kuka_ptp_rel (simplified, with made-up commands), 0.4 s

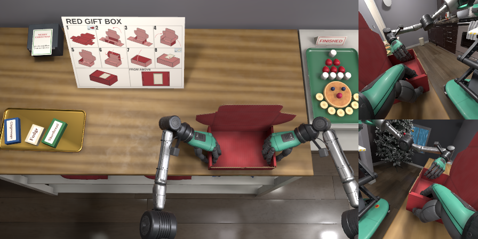R joints 66 30 -50 57 109 -95 -60, 516 -131 890, -40 21 -89, 5 98 21, 4, tips 16 37 124, 21 56 125, 4 55 125, -13 54 122, -27 60 109. L joints 63 14 -28 50 86 -108 -61, 522 98 898, -44 -17 -88, 2 98 -20, 3, tips 16 -41 122, 21 -60 125, 4 -60 125, -13 -60 121, -26 -61 109. Torso joints 242. Base. Camera 268 220 2164, 31 -2 -95, -4 -100 0

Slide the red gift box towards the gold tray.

R: PTP_REL {A1 0.13, A2 -0.27, A3 -0.16, A4 0.25, A5 -0.20, A6 0.23, A7 0.53}
R: GRIP(0.0)
L: PTP_REL {A1 0.02, A2 0.24, A3 0.16, A4 -0.40, A5 0.15, A6 -0.19, A7 -0.53}
L: GRIP(0.0)
SET_base({forward 2.0, left 14.1, turn_left -0.02})
